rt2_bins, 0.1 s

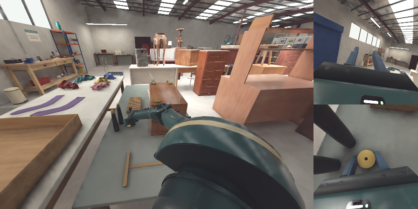R 627 -572 16, 59 -27 -76, -42 -91 0, 51. L 521 260 585, 89 -9 46, -10 -100 0, 42. Base. Head -60 29. Camera 75 -79 584, 44 -76 -48, -87 -50 0

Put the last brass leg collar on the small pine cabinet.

0 128 128 128 128 128 128 159 128 128 128 128 128 128 158 128 128 128 128 128
